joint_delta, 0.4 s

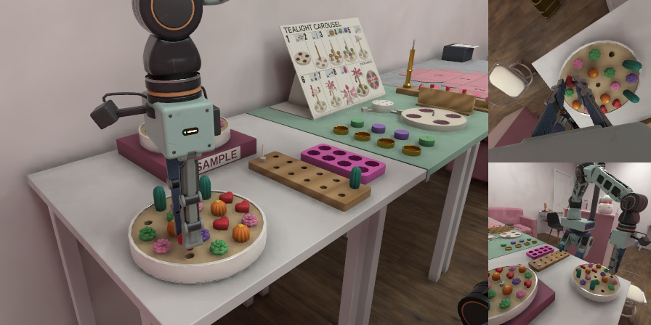R joints -39 60 30 66 -28 61 -5, 392 516 78, -1 0 -100, 97 -25 -1, 23. Torso joints 333. Camera 3 754 377, 68 -60 -41, -67 -74 -2

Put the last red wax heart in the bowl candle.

R498513494504496482503496
